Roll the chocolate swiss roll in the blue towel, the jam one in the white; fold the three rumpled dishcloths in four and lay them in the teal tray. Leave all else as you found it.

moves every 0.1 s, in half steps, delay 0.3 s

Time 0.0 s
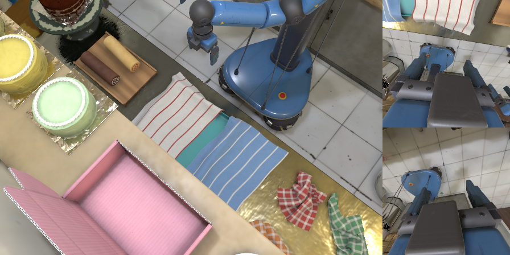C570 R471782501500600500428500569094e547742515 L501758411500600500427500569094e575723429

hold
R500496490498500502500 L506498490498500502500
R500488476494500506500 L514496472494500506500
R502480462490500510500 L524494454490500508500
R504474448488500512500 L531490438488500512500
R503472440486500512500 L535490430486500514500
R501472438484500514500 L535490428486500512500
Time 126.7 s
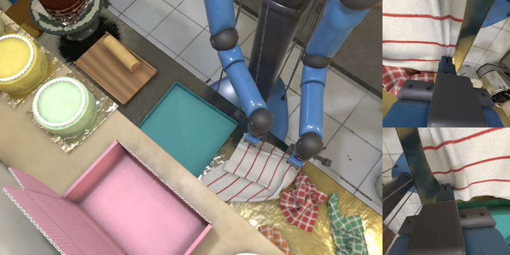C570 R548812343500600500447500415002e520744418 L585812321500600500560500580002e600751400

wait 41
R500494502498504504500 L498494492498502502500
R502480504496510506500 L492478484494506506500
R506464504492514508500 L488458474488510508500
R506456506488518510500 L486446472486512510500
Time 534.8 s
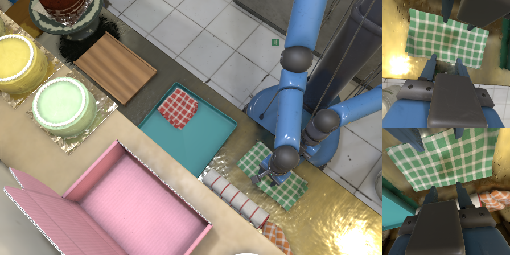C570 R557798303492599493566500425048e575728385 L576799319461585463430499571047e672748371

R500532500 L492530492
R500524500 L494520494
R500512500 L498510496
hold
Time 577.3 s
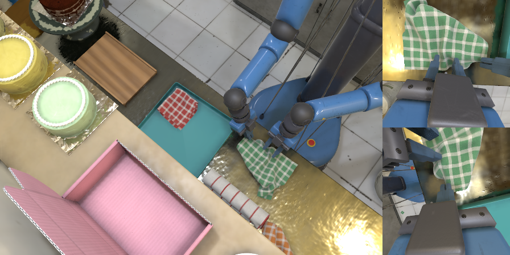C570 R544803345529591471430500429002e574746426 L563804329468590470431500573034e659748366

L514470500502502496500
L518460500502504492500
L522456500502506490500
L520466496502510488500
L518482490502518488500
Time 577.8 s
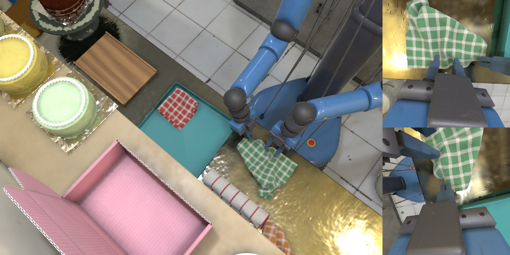C570 R544803345529591471430500429002e574746426 L564800329470591471432501573034e659748366

L514488486502524486500
L514490486500528486500
L514494486500530486500
L516496484500530486500
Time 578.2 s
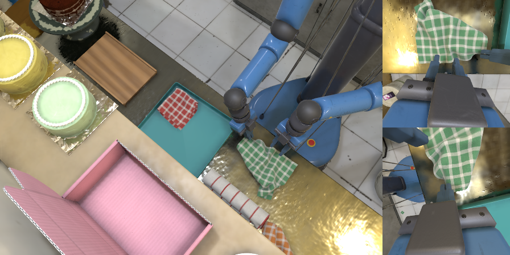C570 R544803345529591471430500429002e574746426 L568793328475593475439505579034e659748366

L516496484500530486500
L514496484500530486500
L512498484500530486500
L512498484502528486500
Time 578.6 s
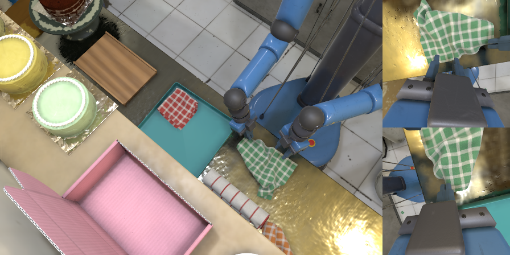C570 R544803345529591471430500429002e574746426 L572792325480596480459510590034e657748365

L510498488502530488500
L510500488502530490500
L510502490502530490500
L508504490504532492500
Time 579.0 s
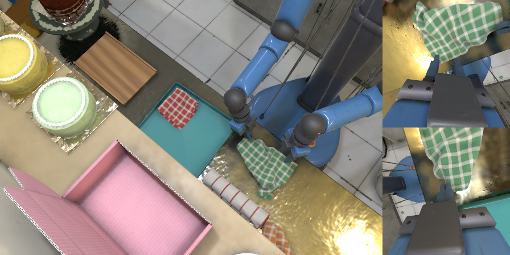C570 R544803345529591471430500429002e574746426 L574791321486598485482513597034e654748363

L508508492504532492500
L508508490504532492500
L508510490504532492500
L506512492504532492500
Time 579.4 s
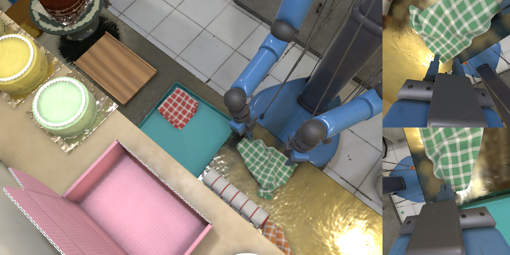C570 R544803345529591471430500429002e574746426 L576792319490599490506511599034e652748362

L508514494504530492500
L506514492504530494500
L504514492504530494500
L504514494504526494500
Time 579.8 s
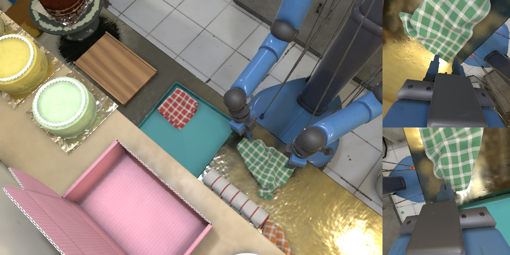C570 R544803345529591471430500429002e574746426 L578794317494600495531507595034e650747360

L504512496504520494500
L502508498502514496500
hold
hold
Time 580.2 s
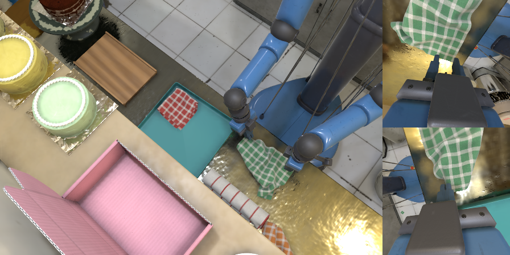C570 R544803345529591471430500429002e574746426 L579797315498600499551502586034e648747358

hold
L504510500500502500500
L504520500500504500500
L504530502500504500500
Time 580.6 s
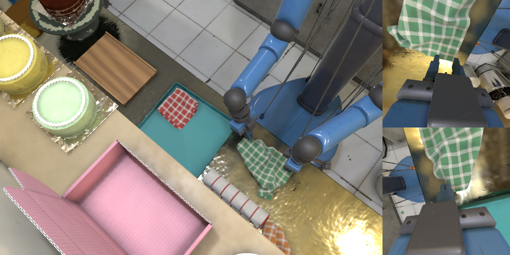C570 R544803345529591471430500429002e574746426 L579798315500600500557500582034e647746357

L506536502500506500500
L508536502500506500500
L506532500500506500500
L504524500
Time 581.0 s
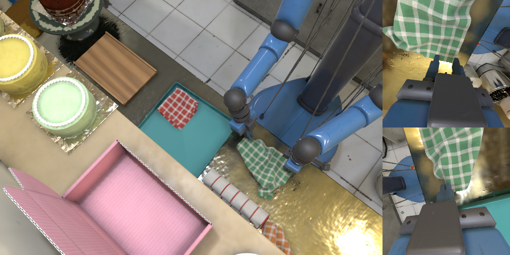C570 R544803345529591471430500429002e574746426 L580803315500600500559500581034e648747358

L504516502500502500500
L502508502
hold
hold
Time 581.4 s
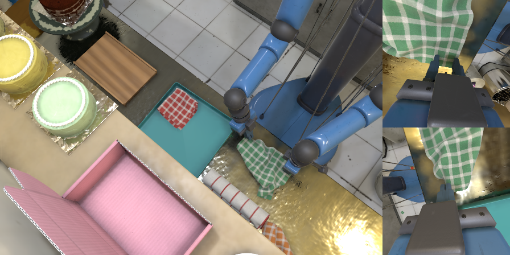C570 R544803345529591471430500429002e574746426 L581810315500600500562500579034e648747358

L500500500
L500502500
L500504500
L500506500
L500506500
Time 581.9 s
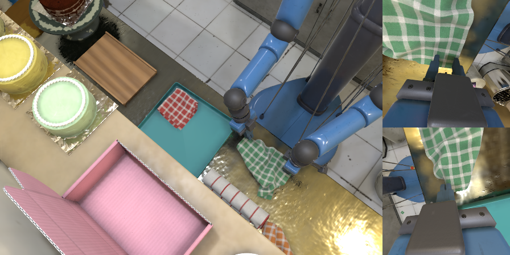C570 R544803345529591471430500429002e574746426 L581811315500600500562500578034e649747358

L500506500
L500506500
hold
L502506500500500500490
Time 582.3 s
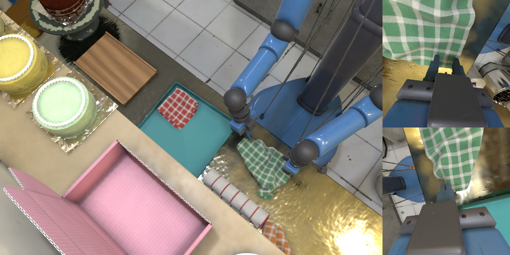C570 R544803345529591471430500429002e574746426 L581812315500600500562500578034e648747358

L502508500500500500490
L500506500500500500490
L500506500500500500490
L502506500500500500493
hold
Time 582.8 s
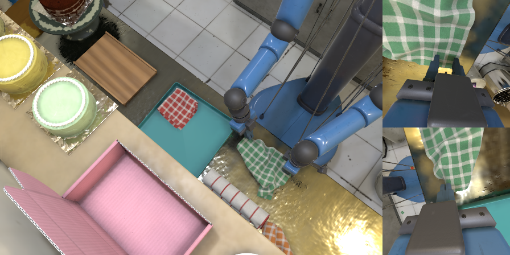C570 R544803345529591471430500429002e574746426 L581812315500600500562500578031e648747358

hold
hold
L502508500500500500491
L502506500500500500491
L502506502500500500495
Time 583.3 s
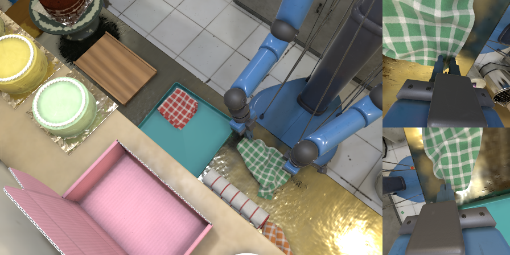C570 R544803345529591471430500429002e574746426 L581812315500600500562500578017e648747358

hold
hold
hold
hold
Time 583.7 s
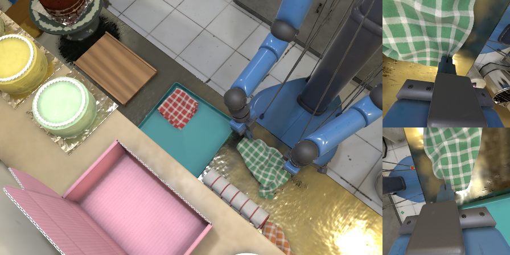C570 R544803345529591471430500429002e574746426 L581812315500600500562500578002e649747358

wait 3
R502492500500500502500 L504492498500502502500
R506482500498500504500 L508476496498504504500
R512472502498500506500 L514458494494504504500
R516464504496500508500 L518444494492504504500
R518460506494498510500 L520440496492504506500
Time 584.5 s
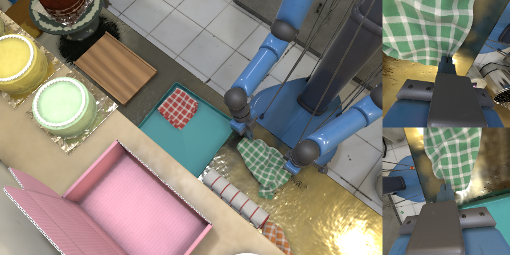C570 R544802345528592471430499429002e574746426 L582811315499600499563501578002e649747358

R518458506494498510500 L522440496492504508500
R520458506494500508500 L524444494492504506500
R522458506492500508500 L524444494492504506500
R524452506492500508500 L526442494492504508500
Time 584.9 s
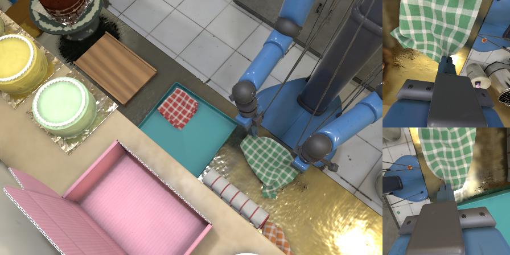C570 R548794346522592468431492428002e578747430 L586799314494600494565508575002e654748361

R528446504490500510500 L530438494490502508500
R530442504488500510500 L534436494490502508500
R532440506488498510500 L536438494490504508500
R534444510488498510500 L536442498490504508500
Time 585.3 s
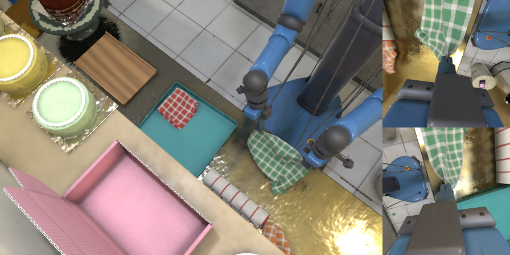C570 R553783347516591463431483429002e582748435 L591786312488599488566517573002e660748365

R534452512490500510500 L534450502492502508500
R532464518492500508500 L532464510494500506500
R532476524492500506500 L532478520494500504500
R536486536494500504500 L536486532494500504500
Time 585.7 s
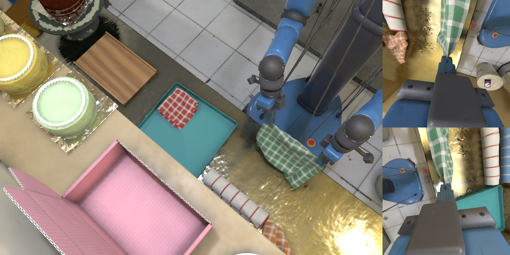C570 R560771349509589455434471431002e585749441 L599772312481596481567527570002e665749369

R542490546496500504500 L542490544496500504500
R544494546 L544494548498500504500
R542500544 L542502544
R534522536504500496500 L534522536504500494500
